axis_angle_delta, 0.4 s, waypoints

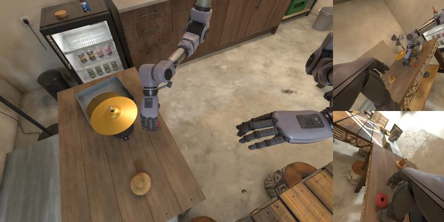R 480 -259 840, 0 0 -100, 90 44 0, 68, tips 15 5 124, 24 88 125, 5 89 125, -15 89 122, -37 88 109. L 477 113 1043, 16 -35 -92, -40 83 -38, 96, tips 15 12 123, 26 -105 124, 5 -106 125, -16 -106 122, -40 -102 103. Base. Camera 767 18 1448, -48 -35 -81, -51 86 -7

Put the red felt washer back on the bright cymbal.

right position: -0.1 0.2 -1.6; rotation: 0.01 -0.03 -1.00 0.5; gripper: 5.6; thumb: 0.0 0.6 0.0; index: 0.0 -0.6 0.0; middle: 0.0 -0.5 0.0; ring: 0.0 -0.4 0.0; little: 0.1 -0.5 0.0
left position: 0.0 0.0 0.0; rotation: 0.45 -0.02 -0.90 0.1
base: 0.0 0.0 0.0
